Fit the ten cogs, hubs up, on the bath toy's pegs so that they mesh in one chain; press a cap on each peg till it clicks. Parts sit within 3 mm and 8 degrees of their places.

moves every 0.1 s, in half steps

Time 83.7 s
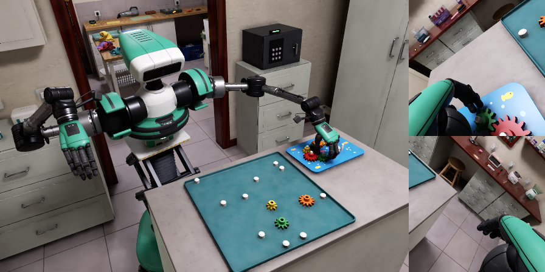C532 R403630430500600500549500413096t515488623i521606624m504606625r487607622l472604602e329631481 L615690501501600501444500583036t515479625i524428625m507428626r490460564l479461558e557645593

L500494500
L500490500r500500501
L499476502r500500501
L497462498
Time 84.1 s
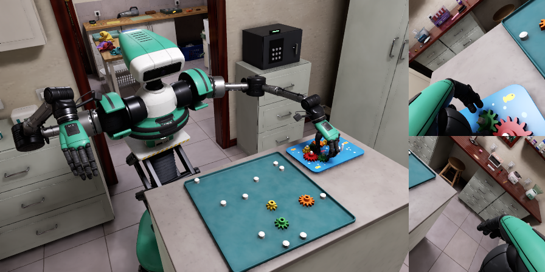C532 R403630430500600500549500413096t515488623i521606624m504606625r487607622l472604602e329631481 L615687501501600501444500583036t515479625i524428625m507428626r490460566l478461559e557644593

L490452483500498500500
L479450463500494500500
L462456436500490500500
L446466413500488500500
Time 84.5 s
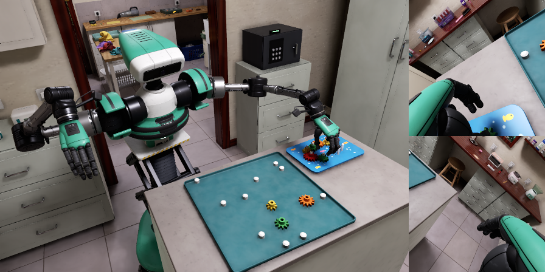C532 R403629430500600499549500413096t515488623i521606624m504606625r487607622l472604602e329631481 L611678494501600501441500581036t515479625i524428625m506428626r490460566l478461559e558644588

L438480397500488500500
L437490392500486500500e501504415
L435498391500484500500e496500409
L435498391498484499500
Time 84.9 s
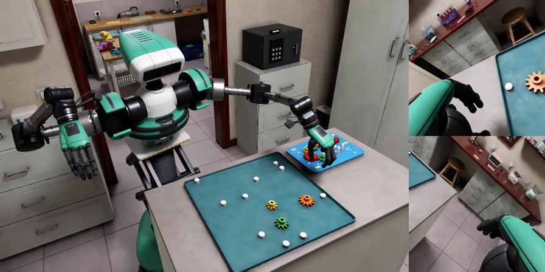C532 R403630430500600500549500413096t515488623i521606624m504606625r487607622l472604602e329631481 L596676469500600501432499573036t515479625i524428625m506428626r490460566l478461559e558645570

L436502393497486500500
L438506397499486502500
L446520410500488500500
L454532426498490499500
